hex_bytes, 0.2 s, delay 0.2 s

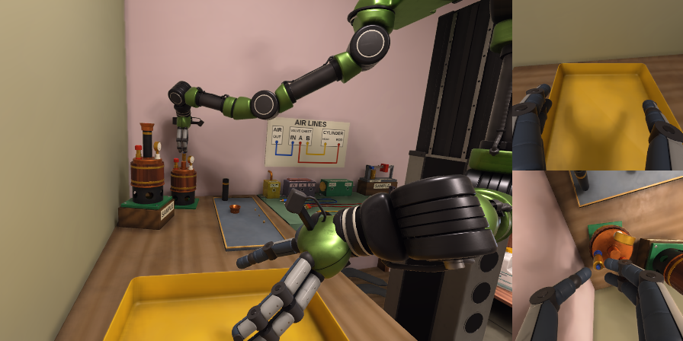R -308 120 1091, 1 100 -1, 9 -1 -100, 17, tips 0 -17 144, 12 18 146, -12 17 146. L 3 212 293, -81 58 -9, -9 3 100, 126, tips 0 75 145, 12 -74 147, -12 -74 147. Base. Camera 361, 1 18 98, 100 -6 0

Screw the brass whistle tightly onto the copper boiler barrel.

7F980A822801812374D59800800800800800800800800800800800800800800800000800800800800800800800800800800800800
